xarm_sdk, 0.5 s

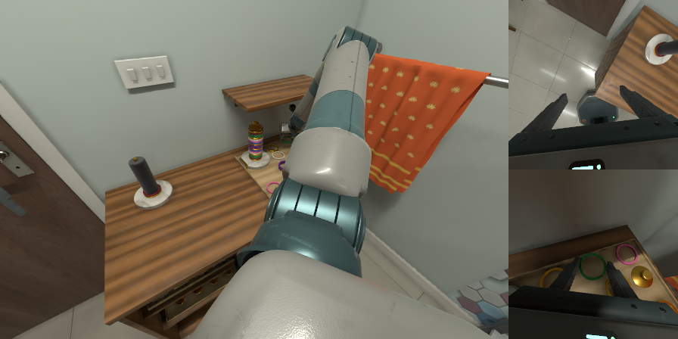R 274 -981 50, 28 -58 -76, -90 -44 0, 65. L 602 -27 305, 0 0 -100, 0 -100 0, 128. Base. Head -66 41. Camera 88 -82 603, 30 -69 -66, -92 -40 0
right.set_servo_cartesian([273.9, -980.6, 50.4, 179.8, -40.1, -63.5])
right.set_gripper_position(431)
left.set_servo_cartesian([601.9, -27.2, 305.3, -179.8, 0.2, 0.0])
left.set_gripper_position(850)
base.move(0.0, 0.0, 0.0)
head.move(-66.4, 41.2)

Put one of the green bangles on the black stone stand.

right.set_servo_cartesian([253.2, -856.4, 56.4, 179.9, -39.8, -52.8])
right.set_gripper_position(398)
left.set_servo_cartesian([601.3, -26.6, 305.6, -179.9, 0.2, 0.0])
base.move(0.0, 0.1, 0.0)
